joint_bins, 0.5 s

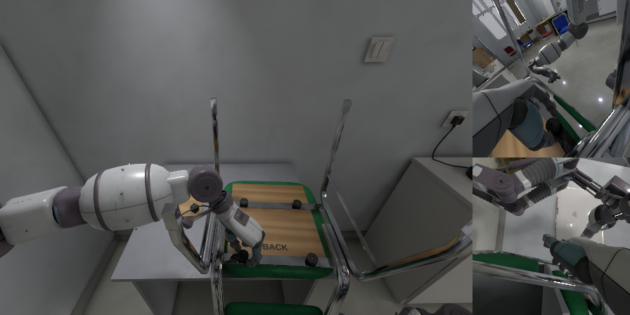R joints 10 22 23 97 111 -100 -153, 441 -319 696, 62 69 -37, -61 72 33, 0, tips 83 118 98, 33 101 130, 7 105 137. L joints 95 40 -84 114 95 -61 -44, 533 -21 839, -1 0 -100, 34 94 0, 12, tips 7 -36 153, 37 -82 154, 9 -55 87. Torso joints 429. Base. Head 0 35. Camera 227 0 1399, 81 0 -58, 0 -100 0

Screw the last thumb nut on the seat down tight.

128 128 128 128 128 128 128 0 128 128 128 128 128 128 128 128 128 128 128 128 128 128 128 128 0 134 114 125 123 142 125 128 128 128 128 128 128 128 128 128
